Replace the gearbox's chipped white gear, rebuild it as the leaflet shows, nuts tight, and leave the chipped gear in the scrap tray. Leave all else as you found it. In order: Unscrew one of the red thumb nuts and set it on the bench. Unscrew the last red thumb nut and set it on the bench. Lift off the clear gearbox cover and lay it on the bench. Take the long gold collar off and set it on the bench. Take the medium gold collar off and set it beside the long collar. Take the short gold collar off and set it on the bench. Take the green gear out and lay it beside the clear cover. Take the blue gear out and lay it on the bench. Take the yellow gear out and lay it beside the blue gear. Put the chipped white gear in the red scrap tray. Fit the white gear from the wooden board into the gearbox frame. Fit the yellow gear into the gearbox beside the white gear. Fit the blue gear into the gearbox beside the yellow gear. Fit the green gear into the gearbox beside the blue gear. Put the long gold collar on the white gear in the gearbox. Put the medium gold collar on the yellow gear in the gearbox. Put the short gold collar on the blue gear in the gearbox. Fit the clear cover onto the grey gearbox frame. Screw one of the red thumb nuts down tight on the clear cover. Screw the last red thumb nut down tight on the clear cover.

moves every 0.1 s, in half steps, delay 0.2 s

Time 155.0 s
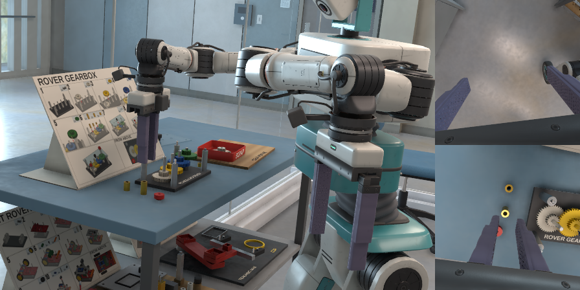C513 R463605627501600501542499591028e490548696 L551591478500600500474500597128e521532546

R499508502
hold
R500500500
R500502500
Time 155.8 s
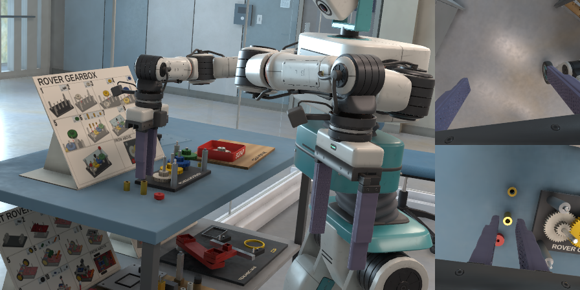C513 R462613627500600500541500591028e491551696 L551591478500600500474500597128e521532546

R500540500
R500526500
R500512500
hold
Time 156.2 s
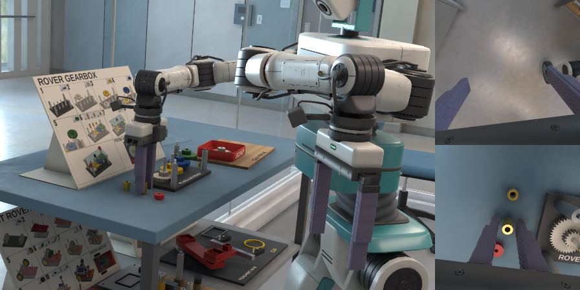C513 R462622627500600500541500591028e492555696 L551591478500600500474500597128e521532546

hold
R500500500500500500472
hold
hold
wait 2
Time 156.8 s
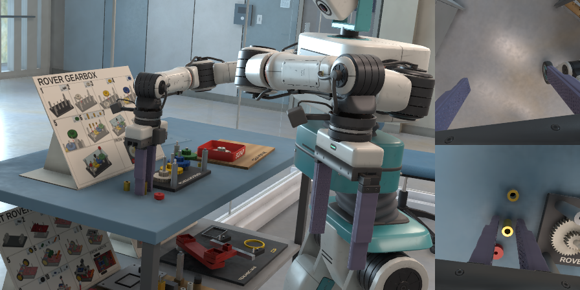C513 R462623627500600500541500591027e492556696 L551591478500600500474500597128e521532546

hold
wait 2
R500484500
R500462500
R500436500
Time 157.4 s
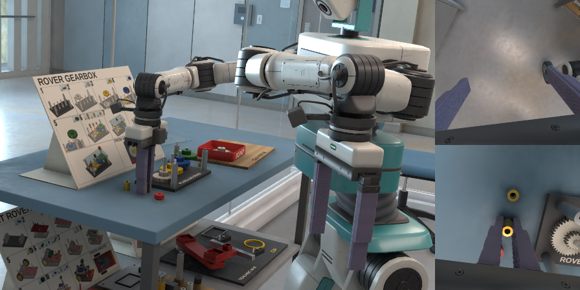C513 R462623627500600500541500591015e492556696 L551591478500600500474500597128e521532546

R501416503
R508408515
R515414532
R527442557
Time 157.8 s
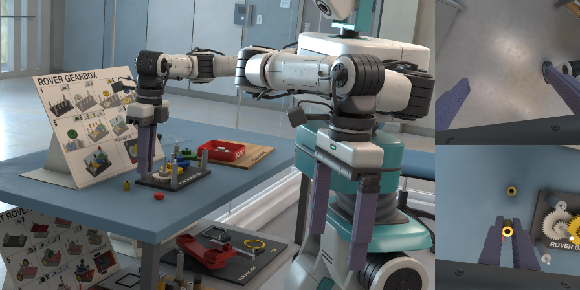C513 R462607627499600500541501591015e491550697 L551591478500600500474500597128e521532546

R536472578
R539494581e536492582
R535508572
R522520545
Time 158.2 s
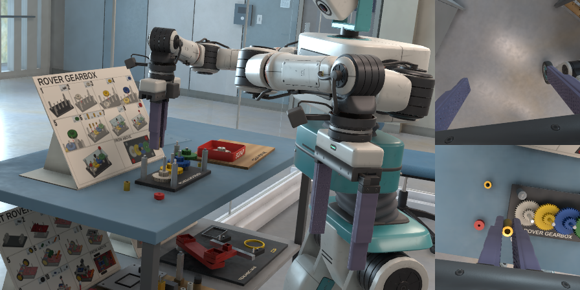C513 R469596641499600499541501591015e494544708 L551591478500600500474500597128e521532546

R510526519
R502516505
hold
hold
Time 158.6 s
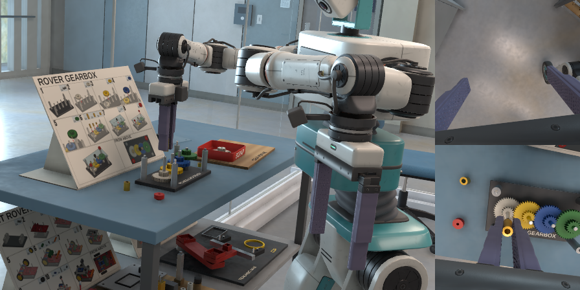C513 R473600650500600500541500591015e500545719 L551591478500600500474500597128e521532546

hold
R500510500
R500518500
R500520500
R500516500
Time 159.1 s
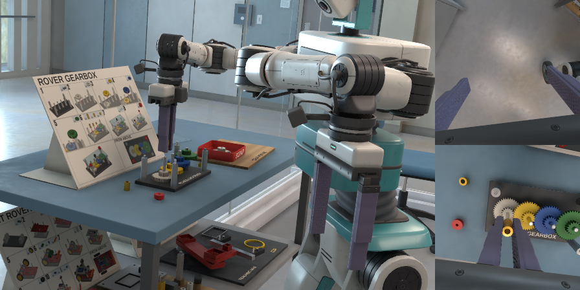C513 R473601650500600500541500591015e500545719 L551591478500600500474500597128e521532546

R499510502
hold
R500500500
hold
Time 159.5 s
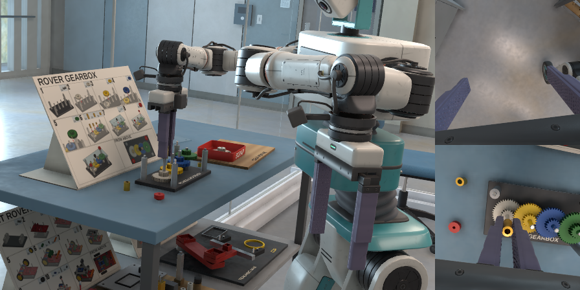C513 R473605650500600500541500591015e500547719 L551591478500600500474500597128e521532546

R500502500
R500520500
R500538500
R500542500
R500534500500500500513
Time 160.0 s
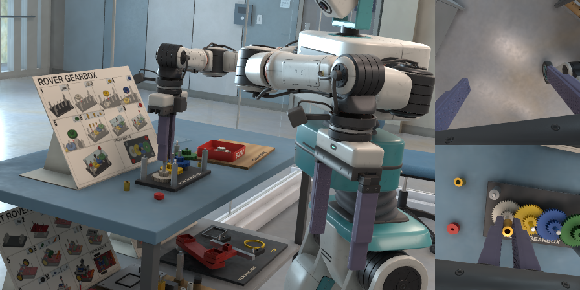C513 R473608650500600500541500591015e500548719 L551591478500600500474500597128e521532546

R500518500
hold
hold
hold
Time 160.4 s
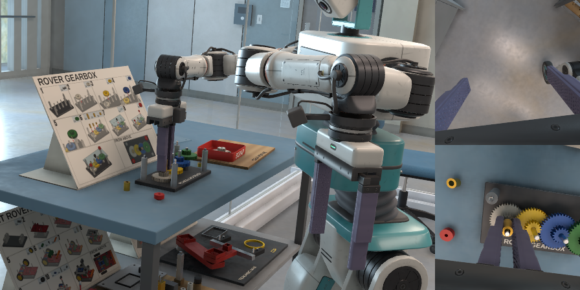C513 R472614650500600500541500591025e501550719 L551591478500600500474500597128e521532546

hold
R500484500
R500464500
R500438500
R496420498
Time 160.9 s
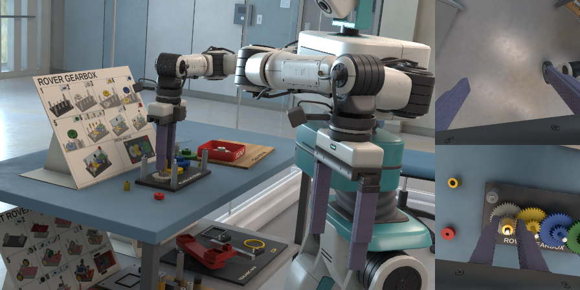C513 R472611650500600500541500591028e501550719 L551591478500600500474500597128e521532546

R481428484
R462452469
R443482454
R431508446
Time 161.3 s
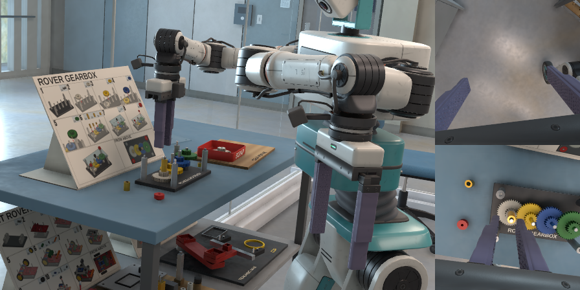C513 R470596647500600500541500591028e498544717 L551591478500600500474500597128e521532546

R431532446
R440548451
R458564467
R475572483
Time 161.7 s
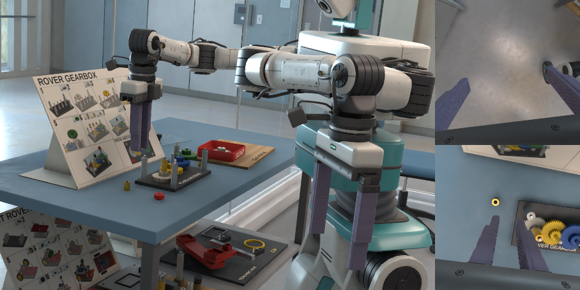C513 R455599636501600500541499591028e492544702 L551591478500600500474500597128e521532546

R489560494
R496538498
R500516500
R500506500
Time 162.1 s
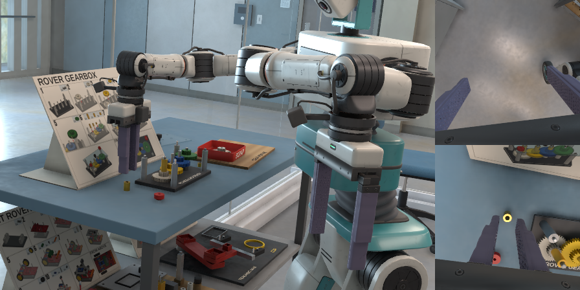C513 R451612632501600500541500591028e491549695 L551591478500600500474500597128e521532546

hold
R500500500
R500502500
R500522500
R500542500
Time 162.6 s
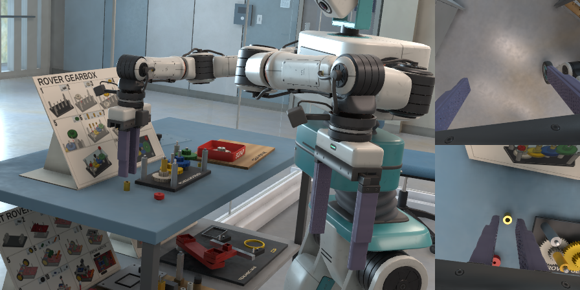C513 R451614632500600500541500591028e491550696 L551591478500600500474500597128e521532546

R500544500
R500534500
R500518500
hold
